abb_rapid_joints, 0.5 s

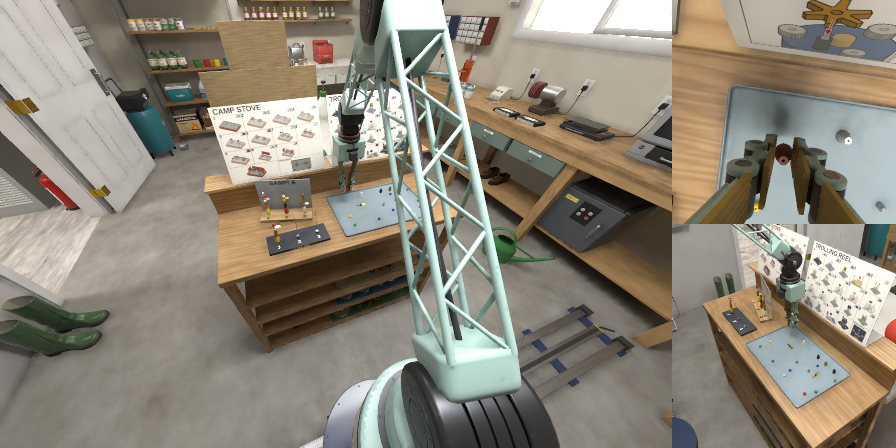R joints 12 47 87 0 45 -12, 890 -179 949, 1 0 -100, 0 -100 0, 19. Torso joints 150. Camera 57 181 1583, 67 -24 -70, -34 -94 0
MoveAbsJ [11.8,47.2,87.4,0.2,44.6,-12.0], vmax, fine, tool0;
g_MoveTo 18.6;
Set_torso [149.7];

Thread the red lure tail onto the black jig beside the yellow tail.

MoveAbsJ [5.4,39.7,96.9,0.2,43.5,-5.6], vmax, fine, tool0;
g_MoveTo 13.3;
